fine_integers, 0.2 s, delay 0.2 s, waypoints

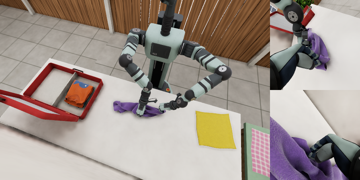R 558 2 14, 6 1 -100, 99 -8 6, 3, tips 12 21 103, 17 36 103, 4 37 104, -11 39 102. L 482 142 74, 0 0 -100, -23 97 0, 0, tips 12 -29 105, 18 -41 105, 3 -40 106, -11 -38 103. Base. Camera 920 77 1082, -46 -16 -87, -33 94 0
55800,152,1401,22795,21083,863,284,1213,2143,10347,1706,3628,10334,409,3746,10371,-1094,3867,10234,48218,14164,7420,-3562,31194,2,0,1234,-2902,10467,1817,-4091,10505,284,-4004,10590,-1092,-3802,10264,0,0,0

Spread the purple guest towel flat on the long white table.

56088,-26,1465,22789,21081,730,0,1610,5039,9267,1572,2320,9634,473,3050,10036,-1090,3845,10228,48276,14128,7396,-3560,31200,18,14,1597,-5841,9023,1544,-2446,9654,432,-3047,10035,-1085,-3782,10254,-6,13,1
